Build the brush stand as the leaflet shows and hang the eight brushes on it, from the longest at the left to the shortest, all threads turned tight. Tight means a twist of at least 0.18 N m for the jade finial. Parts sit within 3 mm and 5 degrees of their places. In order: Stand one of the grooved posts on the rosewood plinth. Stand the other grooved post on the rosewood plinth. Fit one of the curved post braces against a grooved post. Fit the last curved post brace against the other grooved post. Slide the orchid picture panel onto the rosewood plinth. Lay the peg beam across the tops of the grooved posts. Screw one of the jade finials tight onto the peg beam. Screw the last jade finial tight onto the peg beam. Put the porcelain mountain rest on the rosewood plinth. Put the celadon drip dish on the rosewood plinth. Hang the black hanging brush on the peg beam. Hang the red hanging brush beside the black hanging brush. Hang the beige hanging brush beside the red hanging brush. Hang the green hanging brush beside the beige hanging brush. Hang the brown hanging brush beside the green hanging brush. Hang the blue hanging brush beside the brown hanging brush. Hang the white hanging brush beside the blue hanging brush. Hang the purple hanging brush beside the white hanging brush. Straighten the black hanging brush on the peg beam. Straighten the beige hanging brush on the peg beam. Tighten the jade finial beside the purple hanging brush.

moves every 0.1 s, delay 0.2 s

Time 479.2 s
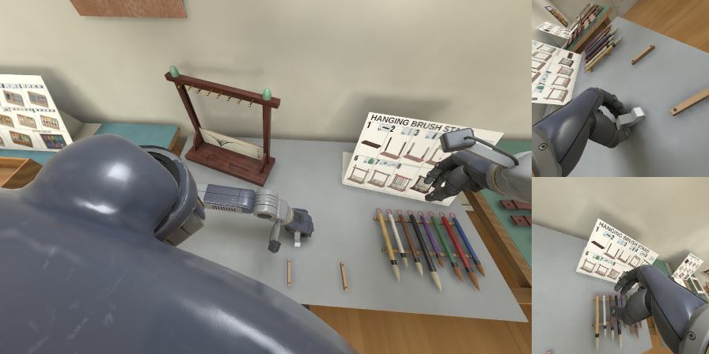C558 R591588295499600500556501583028t515525625i524568626m506568626r490540566l478539560e626563218 L530666294500600500400500508022t515472624i524434625m506435625r490460566l479461559e427613312 E534557

Lt500499500i500505500m500505500
Lt500498499i500501499m500501499
Lt500493498i499502499m500502498r500500498l500499499
Lt501488497i499503499m500503498r500500497l501500497
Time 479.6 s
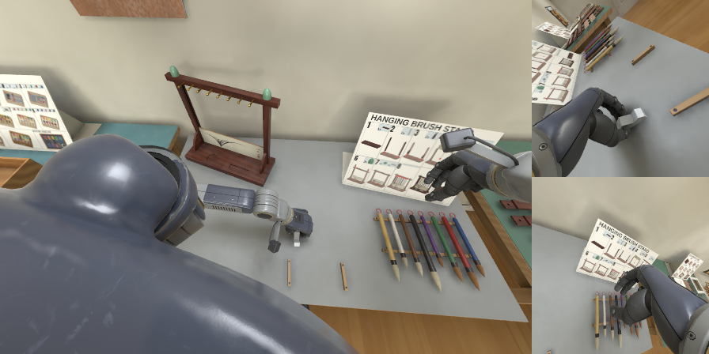C558 R591588295499600500556501583028t515525625i524568626m506568626r490540566l478539560e626563218 L530666294500600500400500508018t515472624i524439626m506439626r490460566l479461559e427613312 E534557

Lm500504498r500500497l501499497
L500499500i499505498m500505498r500500497
L500494500i499506498r500500497l501499498
L499487499m499506498r500500497l500500498
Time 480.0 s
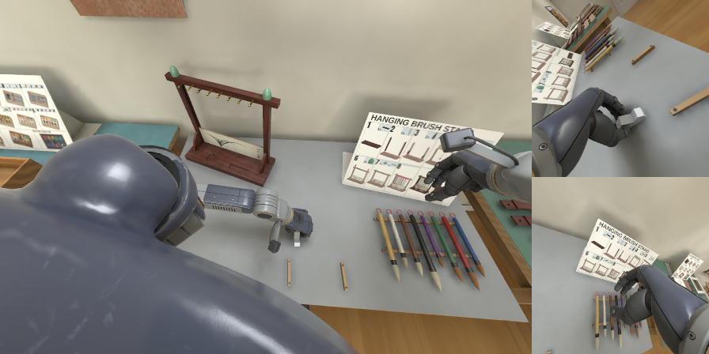C558 R591588295499600500556501583028t515525625i524568626m506568626r490540566l478539560e626563218 L530666294500600500400500508016t515469624i524439625m507439625r490460562l479460556e427613312 E534557

L499479499r500500497l500500498
L500473499
L499472499m500505498r500499497l500499498
L499476499
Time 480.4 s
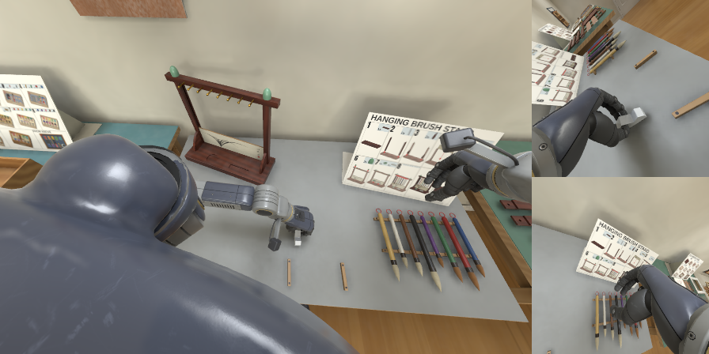C558 R591588295499600500556501583028t515525625i524568626m506568626r490540566l478539560e626563218 L530660294500600500400500508016t515470624i523439625m506439625r490460559l479460554e427613313 E534557

L499486499
L500495499r500499499l500499499
hold
hold
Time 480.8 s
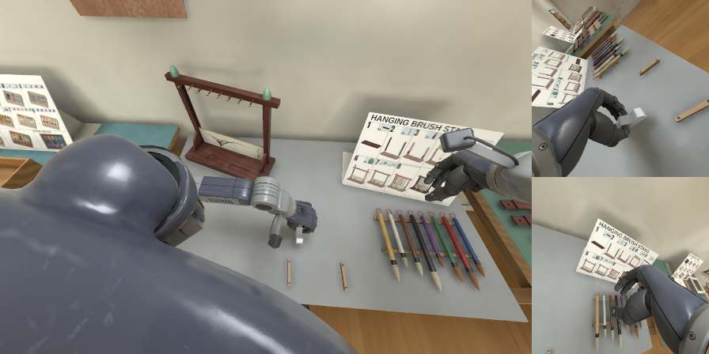C558 R591588295499600500556501583028t515525625i524568626m506568626r490540566l478539560e626563218 L530652294500600500400500508016t515470624i523439625m506439625r490459557l478459552e429612315 E534557

Lr499499499
hold
B500497502
B502488507
B504475515
B505463522
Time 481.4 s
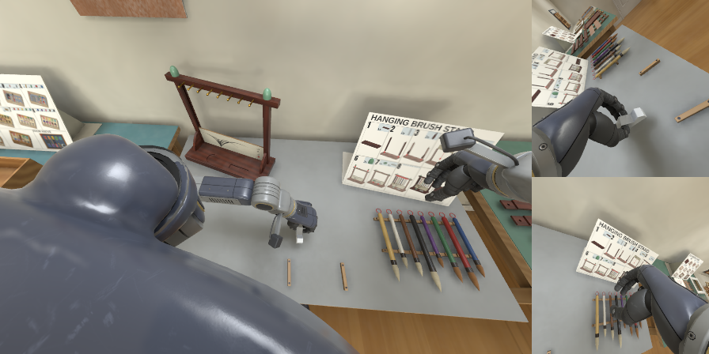C558 R592587295499600499556501583028t515525625i524568626m506568626r490540566l478539560e626563218 L530651294500600500400500508016t515470624i523439625m506439625r489458556l478458551e429612314 E534557

B507453528
B508445532
B509440535
B510439537
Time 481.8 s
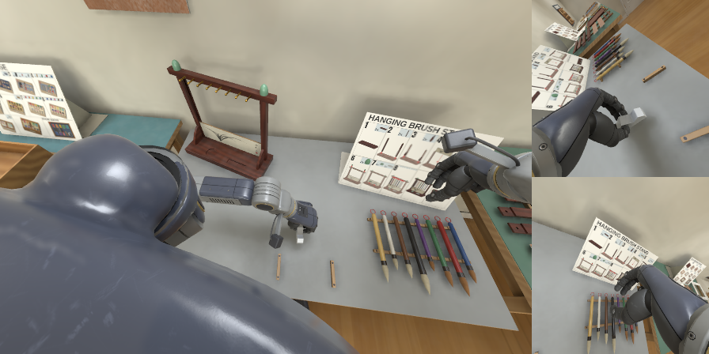C558 R592587295500600499556501583028t515525625i524568626m506568626r490540566l478539560e627563217 L531652294501600500400501508016t515470624i523439625m506439625r489458556l478458551e430613314 E534557

B510441536
B509445533
B507452529
B506461523
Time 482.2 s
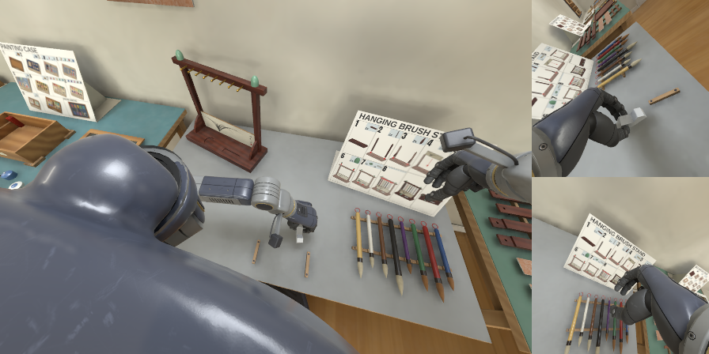C558 R591588296499600500556501583028t515525625i524568626m506568626r490540566l478539560e625563218 L530652294500600500400500508016t515470624i523439625m506439625r489458556l478458551e429612315 E534557

B504472516
B502485509
hold
hold
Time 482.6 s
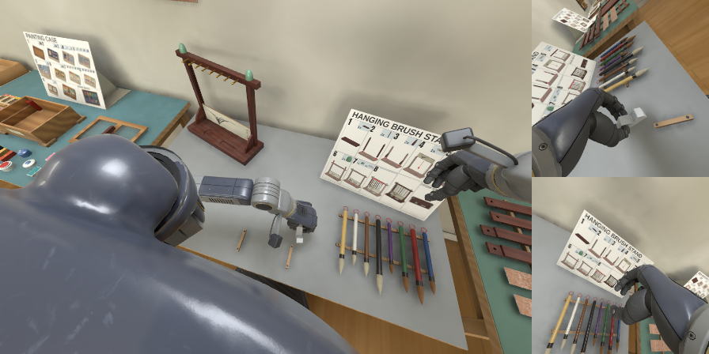C558 R591588296499600500556501583028t515525625i524568626m506568626r490540566l478539560e624563219 L529651295500600501400500508016t515470624i523439625m506439625r489458556l478458551e427612315 E534557

hold
hold
hold
hold
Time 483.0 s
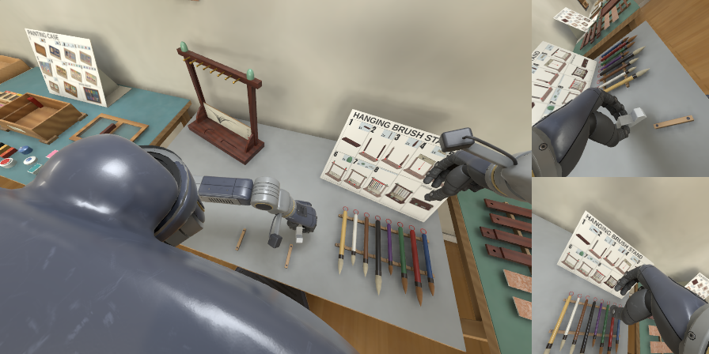C558 R591587295500600499556501583028t515525625i524568626m506568626r490540566l478539560e626563218 L530651294501600500400501508016t515470624i523439625m506439625r489458556l478458551e429612314 E534557

hold
hold
L492498511500496500500
L486496522500492500500
